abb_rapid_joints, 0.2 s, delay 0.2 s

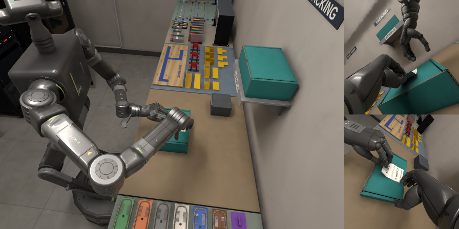R joints 74 46 -80 94 92 -56 -23, 488 -138 979, -1 -3 -100, 39 92 -3, 53, tips 15 13 124, 21 81 125, 4 81 126, -12 82 121, -27 83 109. L joints 24 16 -73 111 -55 -70 76, 431 -45 959, 76 -11 -64, -63 11 -77, 0, tips 15 -40 124, 21 -51 125, 4 -53 124, -13 -47 121, -27 -50 109. Torso joints 371. Base. Camera 398 -736 1733, 6 69 -72, 100 -7 2
T_ROB_R: MoveAbsJ [74.2,45.6,-80.4,94.4,91.6,-56.1,-22.9], vmax, fine, tool0;
T_ROB_R: g_MoveTo 53.3;
T_ROB_R: Set_thumb [15.1,12.9,124.3];
T_ROB_R: Set_index [20.9,81.1,125.3];
T_ROB_R: Set_middle [4.1,81.2,125.5];
T_ROB_R: Set_ring [-12.2,82.0,121.5];
T_ROB_R: Set_little [-27.3,83.4,109.1];
T_ROB_L: MoveAbsJ [23.9,16.1,-72.9,111.1,-54.6,-69.8,76.0], vmax, fine, tool0;
T_ROB_L: g_MoveTo 0.0;
T_ROB_L: Set_thumb [15.5,-40.0,124.0];
T_ROB_L: Set_index [20.9,-51.4,125.3];
T_ROB_L: Set_middle [3.7,-52.5,123.9];
T_ROB_L: Set_ring [-12.7,-47.4,121.1];
T_ROB_L: Set_little [-27.2,-49.5,109.4];
Set_torso [370.8];
Set_base [0.0,0.0,0.0];

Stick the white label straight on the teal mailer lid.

T_ROB_R: MoveAbsJ [72.8,37.1,-81.3,89.2,88.7,-54.8,-22.7], vmax, fine, tool0;
T_ROB_R: g_MoveTo 53.4;
T_ROB_R: Set_thumb [15.2,12.6,124.4];
T_ROB_R: Set_index [20.9,80.8,125.3];
T_ROB_R: Set_middle [4.0,81.8,125.5];
T_ROB_R: Set_ring [-12.2,81.8,121.5];
T_ROB_R: Set_little [-27.3,84.3,109.2];
T_ROB_L: MoveAbsJ [23.9,16.0,-72.9,111.1,-54.5,-69.8,75.9], vmax, fine, tool0;
T_ROB_L: g_MoveTo 0.3;
T_ROB_L: Set_thumb [15.6,-45.0,122.5];
T_ROB_L: Set_index [20.7,-46.8,123.3];
T_ROB_L: Set_middle [3.8,-50.6,122.9];
T_ROB_L: Set_ring [-12.5,-46.6,120.8];
T_ROB_L: Set_little [-27.2,-49.4,109.4];
Set_base [-0.1,0.1,0.0];
